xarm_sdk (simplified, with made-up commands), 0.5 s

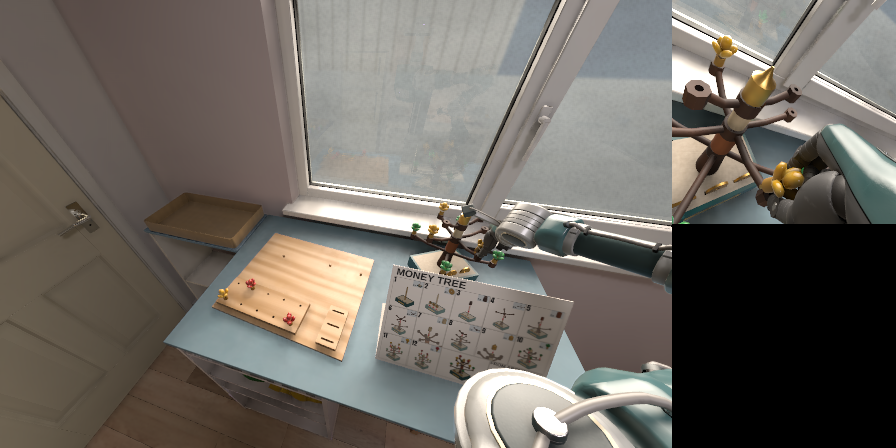R 298 -641 1136, 7 -3 -100, 39 -92 5, 0, tips 15 36 124, 16 58 125, 7 44 70, -10 41 62, -22 39 56. Base. Head -30 40. Camera 124 -50 1616, 66 -38 -64, -50 -87 0
arm.set_servo_cartesian([297.6, -640.7, 1135.9, 177.1, -2.9, 22.8])
arm.set_gripper_position(0)
arm.move_thumb(15.2, 35.8, 123.9)
arm.move_index(16.4, 57.8, 124.8)
arm.move_middle(6.5, 43.8, 69.9)
arm.move_ring(-9.7, 40.6, 62.2)
arm.move_little(-21.8, 39.3, 56.2)
base.move(0.0, 0.0, 0.0)
head.move(-30.0, 39.9)

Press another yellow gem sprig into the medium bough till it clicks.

arm.set_servo_cartesian([299.9, -640.2, 1153.6, 178.0, -1.1, 22.8])
arm.set_gripper_position(100)
arm.move_thumb(15.0, 25.5, 124.0)
arm.move_index(14.8, 68.4, 125.0)
arm.move_middle(6.6, 43.9, 70.9)
arm.move_ring(-9.8, 40.5, 63.3)
arm.move_little(-21.9, 40.2, 56.4)
base.move(-0.1, 0.2, 0.0)
